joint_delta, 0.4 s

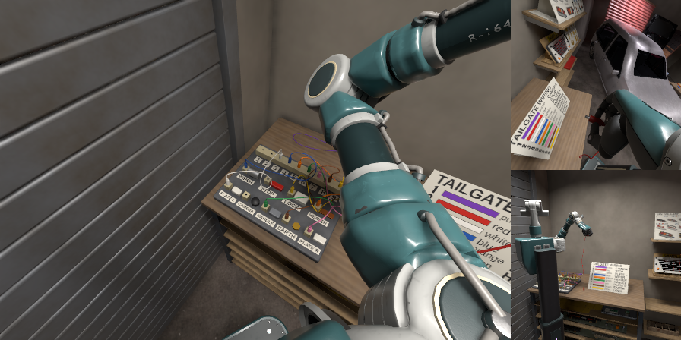R joints 86 24 33 130 -116 -97 4, 77 -467 1423, 9 -25 -96, -95 -33 0, 1, tips 18 35 106, 19 57 107, 6 45 63, -10 43 55, -22 42 51. Torso joints 881. Base. Head -25 52. Camera 121 -37 1596, 56 -26 -79, -42 -91 0

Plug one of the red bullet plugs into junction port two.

R519381526408507476430499t502511494i502490494m500500500r500500500l500500500 T501 B500500500 E500500
